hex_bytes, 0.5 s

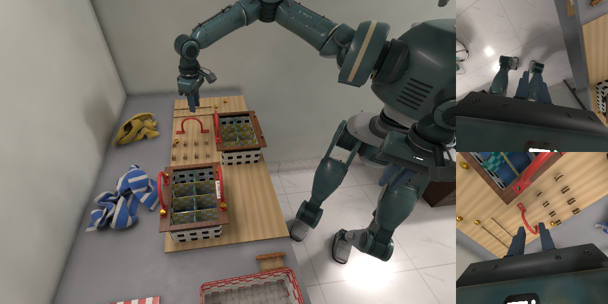R -123 458 682, 0 100 1, -30 1 -95, 28. L 375 411 301, 0 100 0, -86 0 52, 14. Base. Camera 614, 0 72 70, 100 0 0

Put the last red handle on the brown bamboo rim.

6A876C9CD7F9809416BF6800800800800800800DFF800800800
